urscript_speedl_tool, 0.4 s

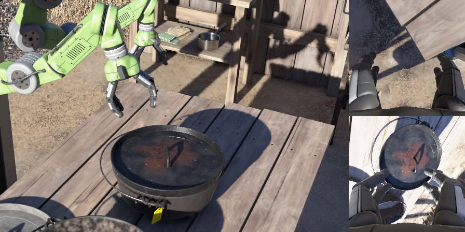R -62 796 1364, 34 94 -7, 94 -33 8, 75, tips 18 -45 147, 18 45 147, -18 45 147, -18 -45 147. L -53 1019 2067, 4 100 -1, -85 3 -52, 126, tips 18 74 147, 18 -74 147, -18 -74 147, -18 74 147. Camera 1091, 3 52 86, 100 -5 0

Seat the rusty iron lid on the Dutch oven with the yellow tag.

halt
